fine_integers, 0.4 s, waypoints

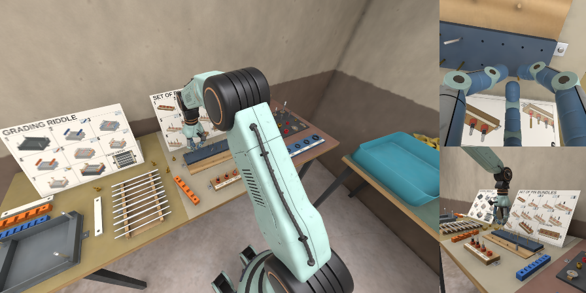R 548 -88 83, -1 1 -100, 52 86 0, 13, tips 0 -15 146, 13 7 146, -13 7 147. Base. Camera 39 160 638, 56 -44 -71, -62 -79 0
54837,-8787,8305,-8402,-30199,-58,1344,0,-1459,14624,1300,691,14649,-1294,727,14698,0,0,0

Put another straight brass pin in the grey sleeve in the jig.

57245,-7869,5776,-8230,-30349,-73,1343,0,-1401,14625,1286,686,14667,-1310,755,14711,-1,1,0
